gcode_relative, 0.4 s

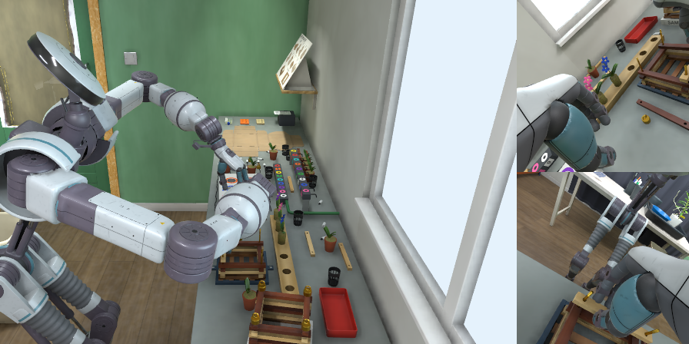R 567 -31 105, -1 0 -100, -100 2 1, 10, tips 21 42 153, 34 73 155, 9 73 154. L 594 287 178, 0 0 -100, -90 44 0, 36, tips 22 -30 153, 34 -86 155, 9 -87 154. Base. Camera 594 -1276 976, 6 90 -42, 100 -5 3

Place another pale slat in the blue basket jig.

T1 G91 G1 X-0.1 Y0.3 Z-13.8 A0.0 B0.0 C0.0 S0.0
T1 M100 (thumb) -0.7 -1.2 0.5
T1 M100 (index) -0.4 -1.1 -0.8
T1 M100 (middle) -0.2 -1.0 -0.2
